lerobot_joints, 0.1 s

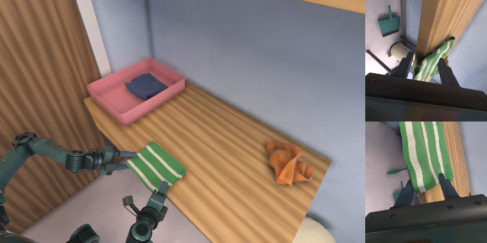R joints 102 49 -106 127 -149 47 3, 510 -73 768, 76 44 -47, 53 0 85, 53. L joints 67 52 -66 130 -145 65 158, 508 117 767, 80 -34 -50, 53 -1 85, 54. Torso joints 104. Base. Camera 328 -340 1475, 51 47 -72, 70 -72 2
{"right_j1.pos": 101.8, "right_j2.pos": 48.5, "right_j3.pos": -106.1, "right_j4.pos": 126.9, "right_j5.pos": -149.3, "right_j6.pos": 47.4, "right_j7.pos": 3.3, "right_grip.pos": 48, "left_j1.pos": 66.7, "left_j2.pos": 52.2, "left_j3.pos": -65.9, "left_j4.pos": 129.8, "left_j5.pos": -145.4, "left_j6.pos": 65.0, "left_j7.pos": 158.0, "left_grip.pos": 49, "t1.pos": 104.5, "forward.pos": 0.0, "left.pos": 0.0, "turn_left.pos": 0.0}

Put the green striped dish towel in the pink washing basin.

{"right_j1.pos": 103.7, "right_j2.pos": 48.4, "right_j3.pos": -107.0, "right_j4.pos": 127.1, "right_j5.pos": -148.2, "right_j6.pos": 47.3, "right_j7.pos": 3.8, "right_grip.pos": 42, "left_j1.pos": 67.3, "left_j2.pos": 52.2, "left_j3.pos": -65.4, "left_j4.pos": 130.0, "left_j5.pos": -144.3, "left_j6.pos": 65.6, "left_j7.pos": 157.7, "left_grip.pos": 42, "t1.pos": 103.7, "forward.pos": 0.1, "left.pos": 0.0, "turn_left.pos": 0.0}
